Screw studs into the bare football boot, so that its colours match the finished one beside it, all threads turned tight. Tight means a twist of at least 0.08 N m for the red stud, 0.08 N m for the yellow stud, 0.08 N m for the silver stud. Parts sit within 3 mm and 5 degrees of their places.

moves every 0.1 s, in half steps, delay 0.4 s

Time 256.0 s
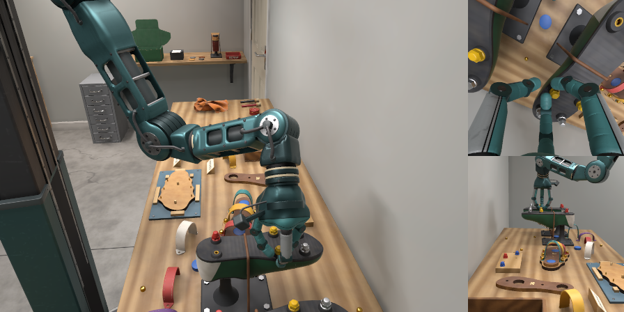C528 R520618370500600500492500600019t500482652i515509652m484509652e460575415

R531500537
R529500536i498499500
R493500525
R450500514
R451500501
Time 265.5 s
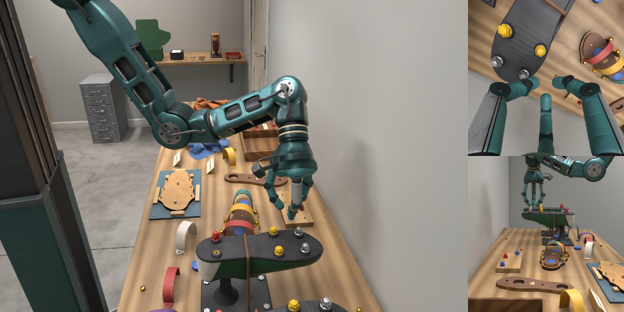C528 R530611403499600500487500599023t500480653i517510653m483510652e466574427

R523514566502466501500
R522522563502466501500
R520532561501466498500
R521540559501466498500
R519544554500466500500
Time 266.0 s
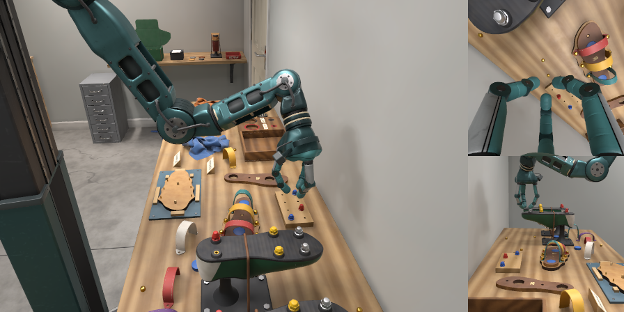C528 R536612420500600499459500591023t500480653i517510653m483510652e466574433

R519544554500466500500
R519546554501466498500
R519546552503466499500
R518546551503466499500
R519546552501466498500
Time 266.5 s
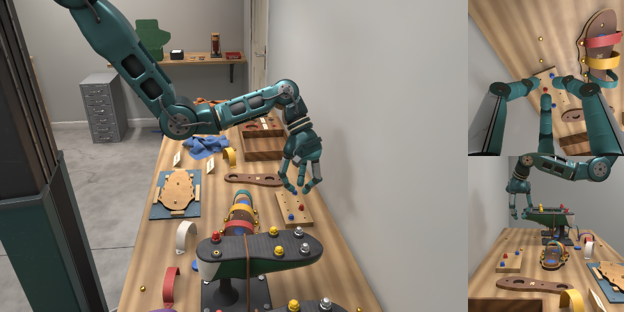C528 R542623436499600499432500573023t500480653i517510653m483510652e466573438

R519546554501466498500
R518546551501468498500
R514550543500474500500
R512552532500484500500
R508544518501492498500
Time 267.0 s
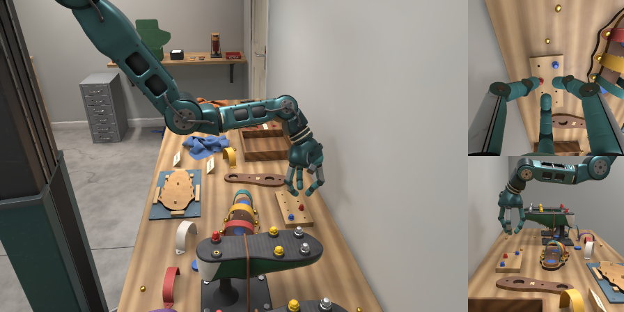C528 R547637452500600500410500545023t500480653i517510653m483510652e468571443

R502532505
R498516499
hold
hold
R500500500
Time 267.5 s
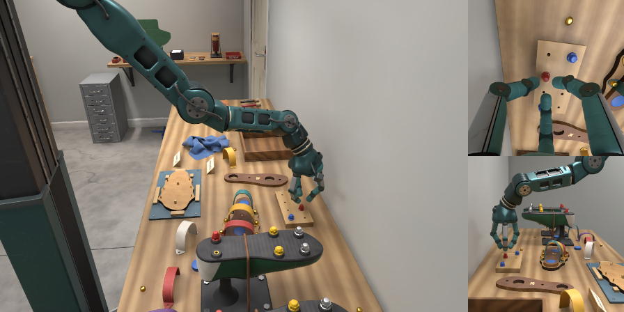C528 R550648459500600500405500532023t500480653i517510653m483510652e474567447

R500504500
R503514499
R503524497
R501526496502502501500
R500522500
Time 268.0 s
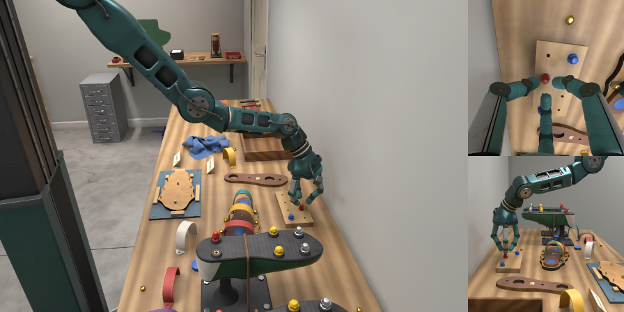C528 R550649459500600500405500532023t500480653i517510653m483510652e474566447

R500514500500500500500
R499508502
R500504500
Ri500500499
Rt500500499
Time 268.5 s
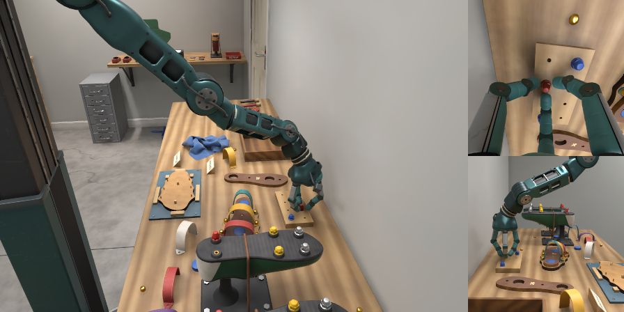C528 R550655459500600500405500532023t500480653i517510653m483510652e481561449

hold
Rt500504499i498499500m502499500
Rt500504500i497498500m503498500
hold
Rt500504500i496498500m504498500
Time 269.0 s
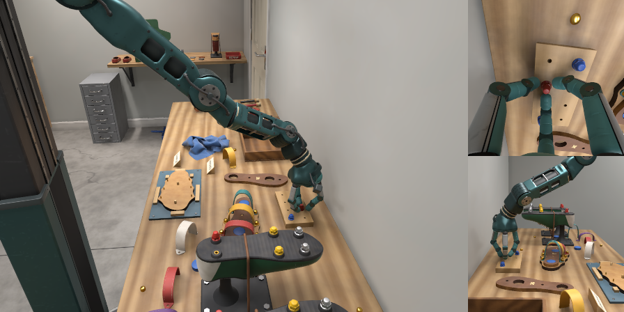C528 R550656459500600500405500532023t500480652i517510652m483510652e482560449

Rm504498500
Rt500504500i497498500
Rt500500499i499500500m501500500
Rt500503498i495497497m505497497
Rt500506497i492495495m508495495
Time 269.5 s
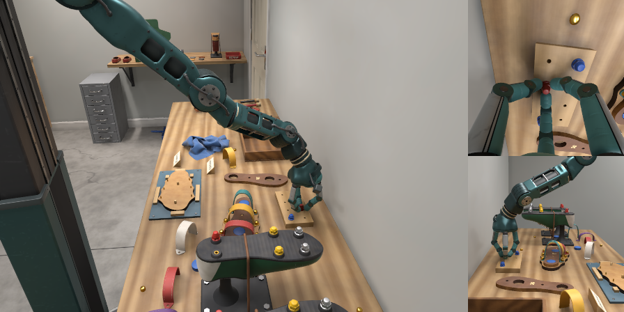C528 R550656459500600500405500532014t500485652i514508652m487508652e482560449

Ri493496496
hold
Rt500505498
hold
Rm506496497
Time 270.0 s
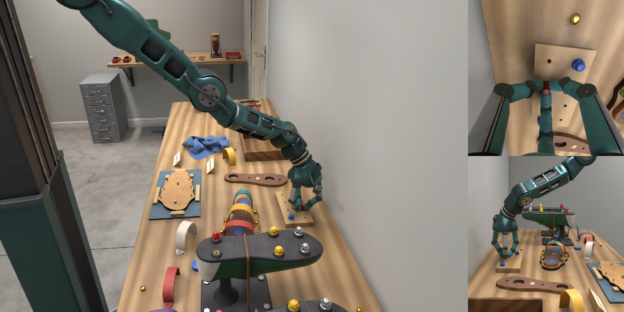C528 R550656459500600500405500532011t500486652i512507651m488507652e482560449

hold
hold
R499502496
hold
hold
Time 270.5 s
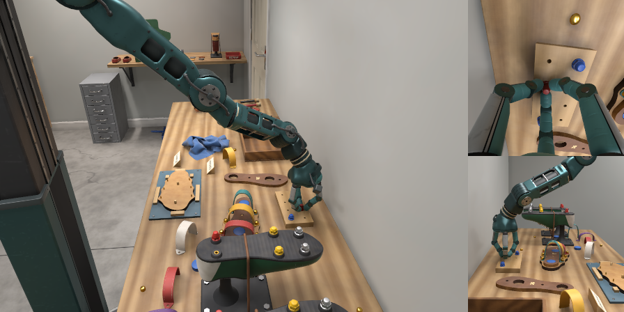C528 R550656459500600500405500532011t500486652i512507651m488507652e482560449

R501490498
R501474498500502500500
R498450495500508500500
R491434490500514500500
R478426473500518500500
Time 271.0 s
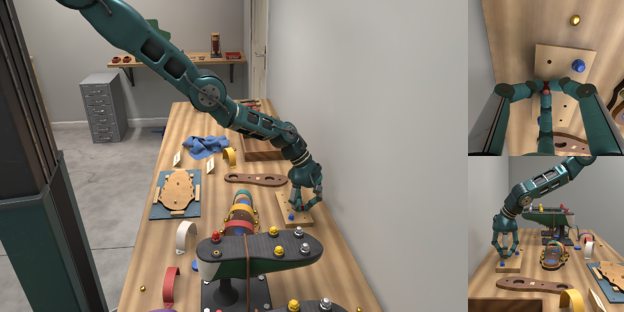C528 R550655458500600500405500532011t500487652i512507651m488507652e480561448

R464424453500522500500
R454428439500524500500
R452430434499526502500
R452432434499526502500
R453432432499526502500
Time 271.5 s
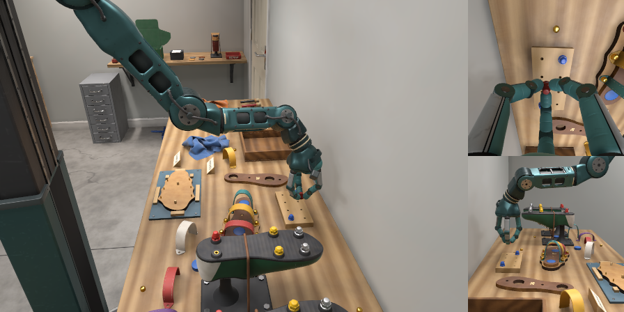C528 R546638453500600500411500545011t500487652i512507651m488507652e466573443

R451432431499526502500
R451436431499526502500
R446448425499526502500
R442460419499524502500
R441478417498524499500
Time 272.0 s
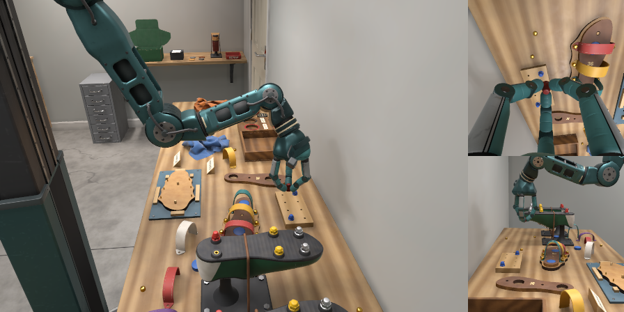C528 R532619434500600501424500564011t500487652i512507651m488507652e455578436

R438492414498526499500
R436498413499526502500
R438500414499526502500
R438500414499526502500
R437500415497524501500
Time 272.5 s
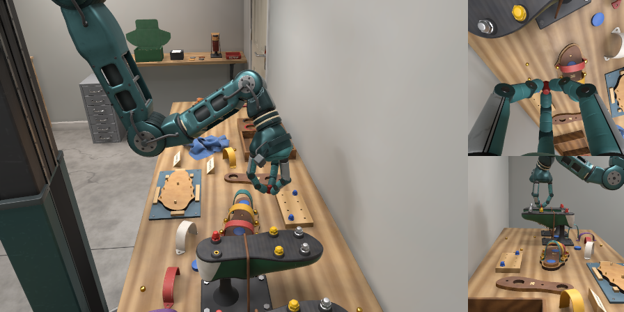C528 R518611415501600501439500579011t500487652i512507651m488507652e449581431

R437500415497524501500
R438502418499524502500
R446502427500516500500
R456506439498508499500
R471512462
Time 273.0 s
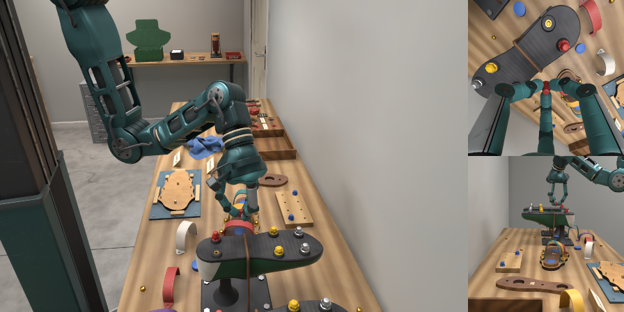C528 R501610392500600501459500591011t500487652i512507651m488507652e439583427

R485516482
R496512494
hold
hold
R500500500
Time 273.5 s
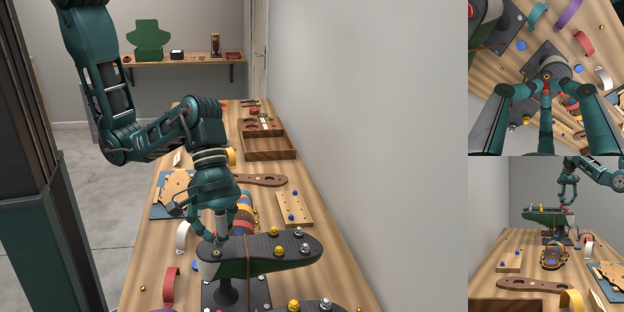C528 R489612376501600501469499595011t500487652i512507651m488507652e435583425

Ri495496497m506495496
R500492500
R500486500
R500488500
R500496500
hold
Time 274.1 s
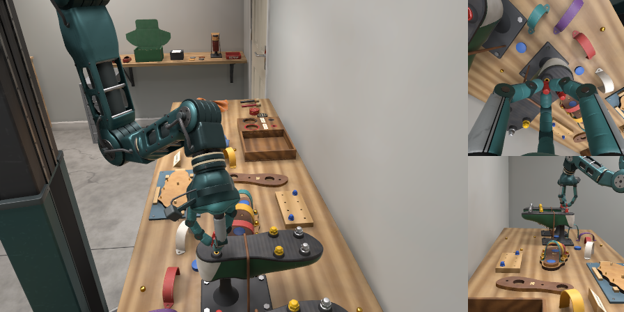C528 R489613375500600500469500595011t500487652i512507652m488507651e434584425

Ri494495497m506495497
R500502500
R501516503
R502528505499500502500i494495497m506495496
R503528503i495495497m506495496
R502520501i495495497m506495497
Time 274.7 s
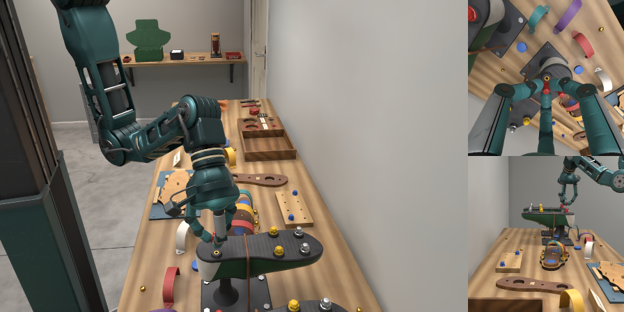C528 R489611375500600500469500595011t500487652i512507652m488507652e434583425

R500514500i494495497m506495497
R500510500500508500500i494495497m506495497
R500506500500546500500i494495497m506495497
R500504500500586500500i494495497m506495497
R500504500500606500500i494495497m506495497
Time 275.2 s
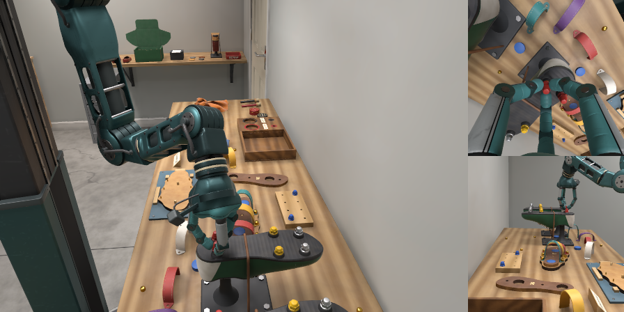C528 R490617376499600500469500595011t500487652i512507652m488507652e433584426

R500502500500604500500i494495497m506495497
R500496500500566500500i494495497m506495497
R500492500502524501500i494495496m506495496
R500492500i494495496m506495496
Ri494495496m506495496
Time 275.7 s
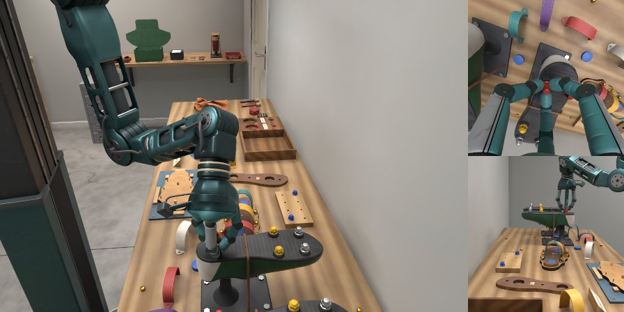C528 R489618376500600500530500595010t500487651i512507652m488507652e441582422

Ri495495497m504496498
Ri495496497m504496498
Ri495496497m504496498
Ri495495497m504496497
Ri495495497m504496497
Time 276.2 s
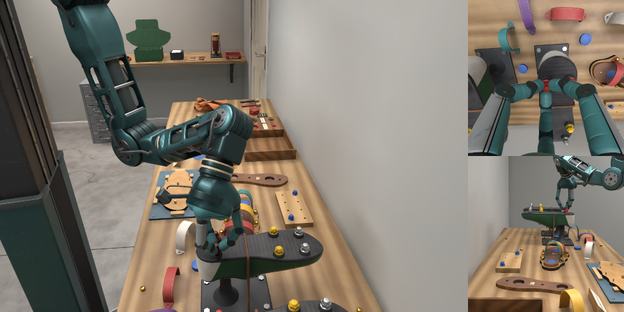C528 R489617376500600501548499587008t500488651i511507651m490506651e443581421

R500498500i495495497m504496497
Ri495495497m504497498
Ri495495497m504497498
Ri495495497m504497498
Ri495495497m504497498
Rt500502499i498498499m502498499
Rt500499500i501500500m500500499
Rm499500500
Rt500498500i501501500m498501500
Rt500498500i502501500m498501500
hold
R499500502499488502500t500498500m498501500
R499500502499468502500t500498501m498501501
R500500500500454500500t500498501i501501501m498501501
R498498499501450498500t500498501m498501501
R498500499500462500500
R500500500498482499500
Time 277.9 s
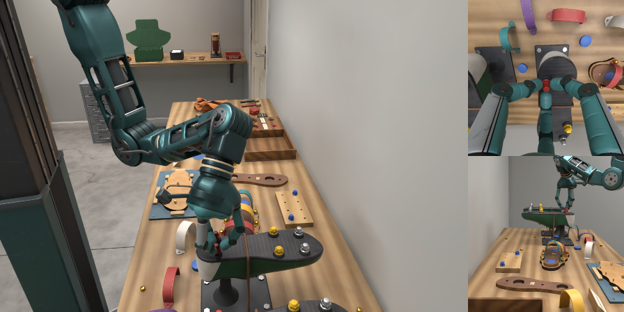C528 R489617376499600500542500591015t500484651i514508652m487508651e443582421

hold
hold
hold
R519504505500500500500
R531508509
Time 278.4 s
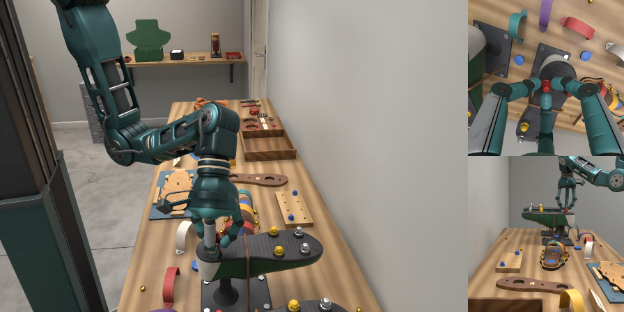C528 R489617376500600500512500599018t500482652i515509653m485509652e438583424

R498506516
R461502520
R457500512
R471502498t500505498
R493500466t500506498
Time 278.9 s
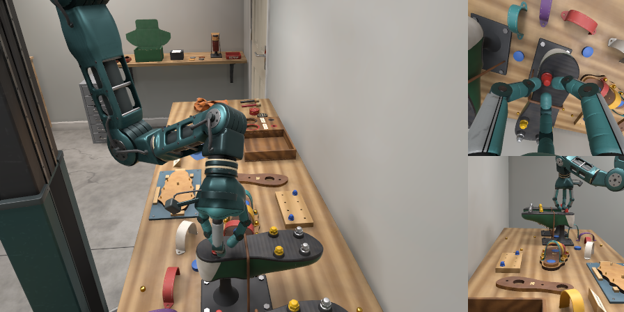C528 R492618378500600500512500599019t500482653i516509653m485509652e439583424

R508500443t500502499
R522500463
R531504503t500499500m507496497
R537502526
R534498534m501500500
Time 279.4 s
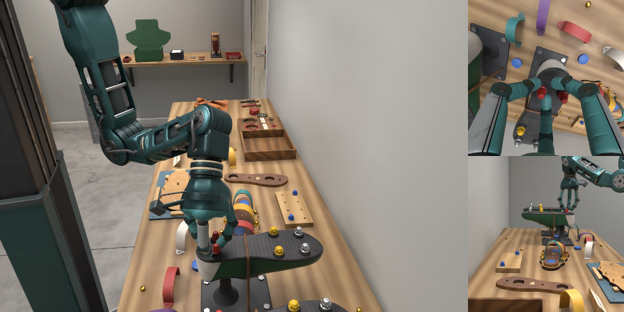C528 R487617374500600500512500599023t500483652i516509653m478513655e437583423

R498498533
R458500527i493496497
R456502510i498499499
R468506495t500506499
R488502464t500507498
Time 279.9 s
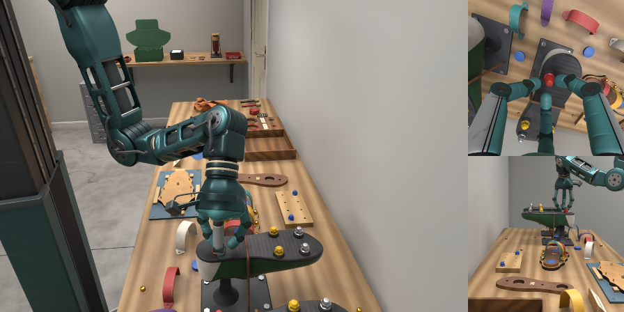C528 R492618378500600500512500599021t500482652i517510653m484509652e440583424

R503500444t500503499
R523498466
R534502506t500499500m509495496
R539500527m505497498
R535498532m501499500
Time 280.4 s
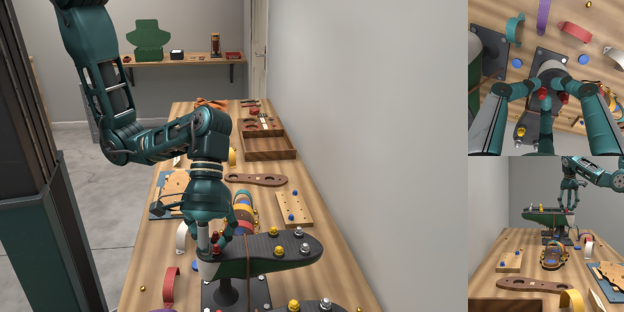C528 R486618375500600501512499599024t500483652i515509652m477513655e435583425

R497498531
R457500525i493496497
R454502511i498499499
R467506497t500505499
R490502464t500506499
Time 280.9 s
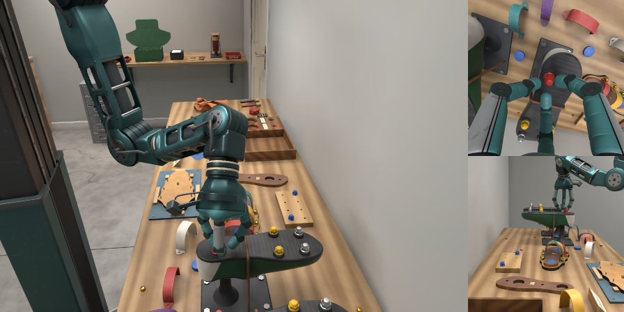C528 R492618378500600500512500599020t500482652i517510653m485509652e440583424

R506500443t500503499
R523498466t500500499
R532502505t500499500m508495497
R538500524
R535500532i499499500m501499499
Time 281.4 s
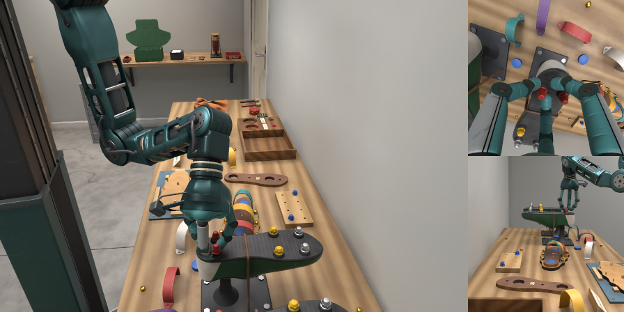C528 R487618373500600500512500599024t500483652i515509652m477513655e437583423

R497498531i494497498
R457500525i493496498
R456502510i498499499
R469506497t500505498
R490500464t500506498
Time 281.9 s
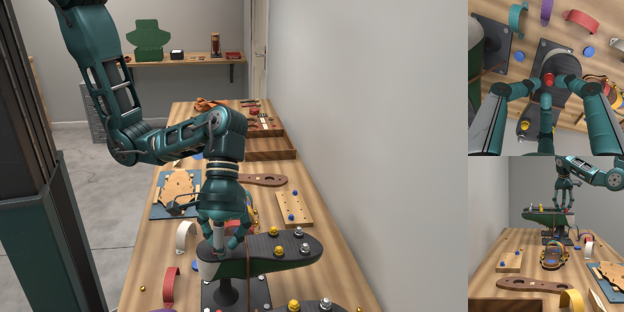C528 R492618378500600500512500599020t500482653i517510653m485509652e439583424

R506500443
R524500464t500501500
R532502505t500499500m508495497
R537500526
R535498532i498499500m501500500
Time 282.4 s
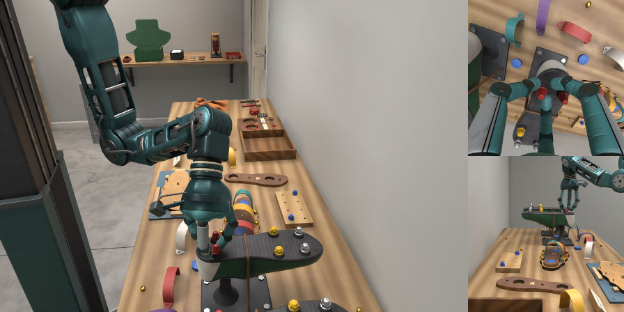C528 R487618373500600500512500599024t500483652i515509652m478513655e437583423

R497498531
R456500527i493496498
R455502511i498499499
R470506495t500506499
R493502468t500507498
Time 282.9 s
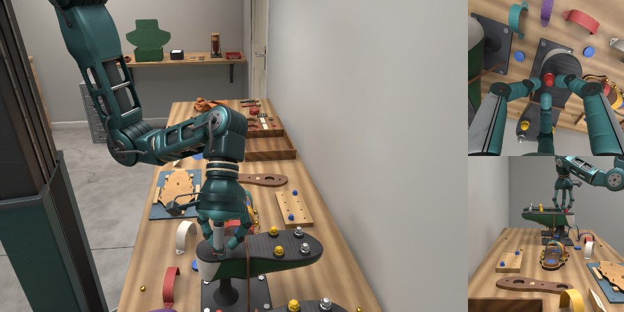C528 R492618378500600500512500599021t500482652i517510653m485509652e439583424

R506500449t500503499
R509498457t500501500
R503500475t500499500m507496497
Rm507496497
Rt500499500m503498499
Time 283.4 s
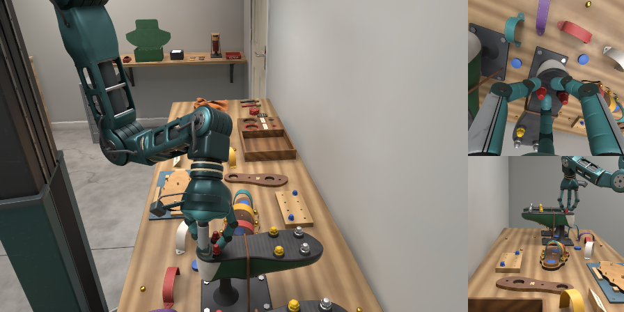C528 R486618375500600501512499599023t500483652i515509652m479512654e435583425

Rm500500501
hold
R503502503m499501500
R503502503
hold
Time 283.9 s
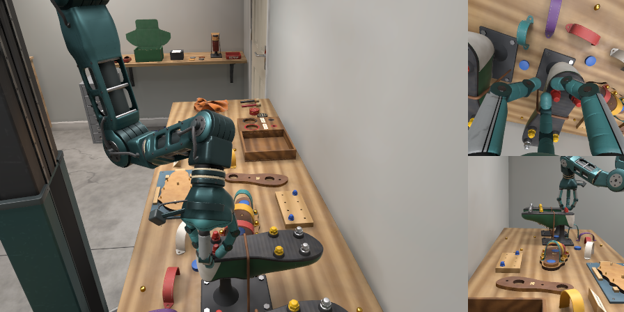C528 R487618371500600500512500599018t500482652i515509652m486508652e438583423

hold
R514500514
R531500526
R540500530
R538500529
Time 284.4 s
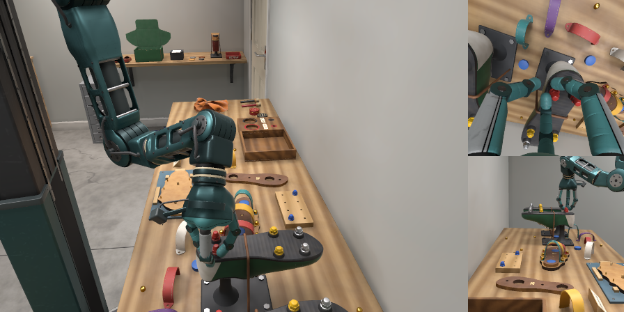C528 R487618371500600500512500599019t500482652i515509652m485509652e438583423

R497500526
R451500523
R450500509
R464506500
R490502469t500507498
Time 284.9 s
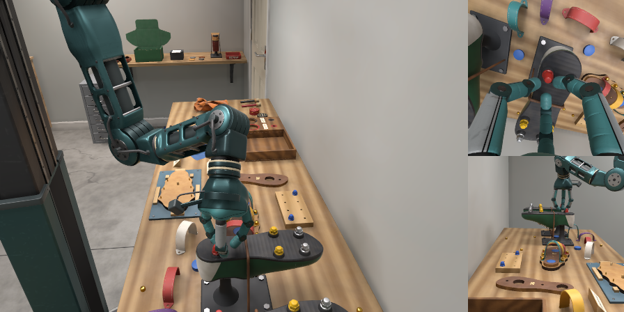C528 R493618378499600500512500599020t500482652i516509652m484509652e440583424

R506500443t500505499
R523500466t500501500
R533502503m507496498
R540500525
R535498532t500499500m501499500
